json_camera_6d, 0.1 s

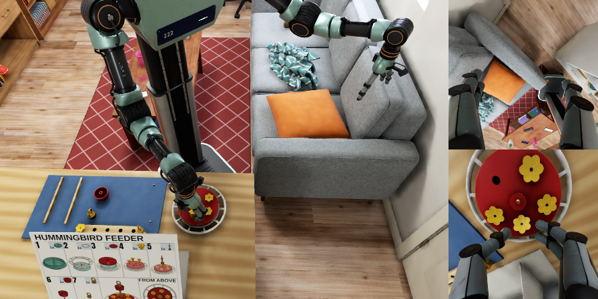R -115 221 1122, 3 60 80, 86 39 -32, 40, tips 0 -29 145, 12 28 146, -12 28 146. L 559 -232 1196, 3 59 80, -79 51 -35, 126, tips 0 75 145, 12 -74 147, -12 -74 147. Base. Camera 1111, -3 -60 -80
{"right": {"position": [-0.115, 0.221, 1.122], "rotation": [0.506, -0.702, 0.502, 0.862, 0.390, -0.325], "gripper": 0.040, "thumb": [0.000, -0.029, 0.145], "index": [0.012, 0.028, 0.146], "middle": [-0.012, 0.028, 0.146]}, "left": {"position": [0.559, -0.232, 1.196], "rotation": [0.614, 0.624, -0.483, -0.789, 0.508, -0.347], "gripper": 0.126, "thumb": [0.000, 0.075, 0.145], "index": [0.012, -0.074, 0.147], "middle": [-0.012, -0.074, 0.147]}, "base": [0.000, 0.000, 0.000]}

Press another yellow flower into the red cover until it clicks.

{"right": {"position": [-0.114, 0.222, 1.122], "rotation": [0.518, -0.697, 0.497, 0.855, 0.399, -0.331], "gripper": 0.040, "thumb": [0.000, -0.029, 0.146], "index": [0.012, 0.027, 0.146], "middle": [-0.012, 0.028, 0.146]}, "left": {"position": [0.559, -0.232, 1.196], "rotation": [0.615, 0.624, -0.482, -0.788, 0.508, -0.347], "gripper": 0.126, "thumb": [0.000, 0.075, 0.145], "index": [0.012, -0.074, 0.147], "middle": [-0.012, -0.074, 0.147]}, "base": [0.000, 0.000, 0.000]}
